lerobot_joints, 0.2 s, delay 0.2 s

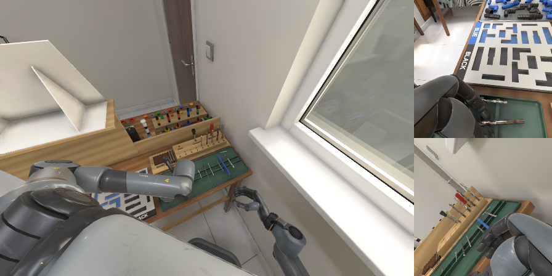R joints -22 30 -31 99 -59 29 155, 363 -19 57, -9 98 -17, 99 6 -16, 30, tips 17 23 123, 26 70 125, 6 70 124, -15 70 121. L joints 14 64 -63 133 44 -106 -113, 303 290 19, 38 32 -87, 92 -25 31, 3, tips 17 -33 124, 25 -60 125, 6 -44 75, -13 -40 66. Torso joints 695. Base. Head 20 48. Camera 124 27 665, 63 23 -74, 34 -94 0
{"right_j1.pos": -22.0, "right_j2.pos": 29.5, "right_j3.pos": -31.3, "right_j4.pos": 99.3, "right_j5.pos": -59.2, "right_j6.pos": 29.5, "right_j7.pos": 155.0, "right_grip.pos": 32, "right_thumb_x.pos": 17.0, "right_thumb_y.pos": 23.4, "right_thumb_z.pos": 123.5, "right_index_x.pos": 25.6, "right_index_y.pos": 70.1, "right_index_z.pos": 124.6, "right_middle_x.pos": 5.6, "right_middle_y.pos": 70.3, "right_middle_z.pos": 124.5, "right_ring_x.pos": -14.7, "right_ring_y.pos": 70.1, "right_ring_z.pos": 121.2, "left_j1.pos": 14.1, "left_j2.pos": 64.3, "left_j3.pos": -63.0, "left_j4.pos": 133.1, "left_j5.pos": 44.5, "left_j6.pos": -105.6, "left_j7.pos": -113.1, "left_grip.pos": 3, "left_thumb_x.pos": 16.8, "left_thumb_y.pos": -32.8, "left_thumb_z.pos": 124.0, "left_index_x.pos": 24.6, "left_index_y.pos": -59.7, "left_index_z.pos": 124.8, "left_middle_x.pos": 5.6, "left_middle_y.pos": -44.0, "left_middle_z.pos": 74.7, "left_ring_x.pos": -13.1, "left_ring_y.pos": -40.2, "left_ring_z.pos": 66.4, "t1.pos": 695.5, "forward.pos": 0.0, "left.pos": 0.0, "turn_left.pos": 0.0, "pan.pos": 20.2, "tilt.pos": 48.0}

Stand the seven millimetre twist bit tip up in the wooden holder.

{"right_j1.pos": -21.9, "right_j2.pos": 29.5, "right_j3.pos": -31.3, "right_j4.pos": 99.2, "right_j5.pos": -59.3, "right_j6.pos": 29.4, "right_j7.pos": 155.1, "right_grip.pos": 32, "right_thumb_x.pos": 17.1, "right_thumb_y.pos": 23.0, "right_thumb_z.pos": 123.8, "right_index_x.pos": 25.6, "right_index_y.pos": 69.7, "right_index_z.pos": 124.7, "right_middle_x.pos": 5.6, "right_middle_y.pos": 69.9, "right_middle_z.pos": 124.6, "right_ring_x.pos": -14.8, "right_ring_y.pos": 70.4, "right_ring_z.pos": 121.2, "left_j1.pos": 11.7, "left_j2.pos": 65.7, "left_j3.pos": -59.1, "left_j4.pos": 133.7, "left_j5.pos": 46.8, "left_j6.pos": -101.7, "left_j7.pos": -109.3, "left_grip.pos": 0, "left_thumb_x.pos": 16.7, "left_thumb_y.pos": -40.8, "left_thumb_z.pos": 123.1, "left_index_x.pos": 24.1, "left_index_y.pos": -53.8, "left_index_z.pos": 124.8, "left_middle_x.pos": 5.6, "left_middle_y.pos": -44.0, "left_middle_z.pos": 74.8, "left_ring_x.pos": -13.1, "left_ring_y.pos": -40.2, "left_ring_z.pos": 66.5, "t1.pos": 695.4, "forward.pos": 0.0, "left.pos": 0.0, "turn_left.pos": 0.0, "pan.pos": 20.2, "tilt.pos": 48.0}
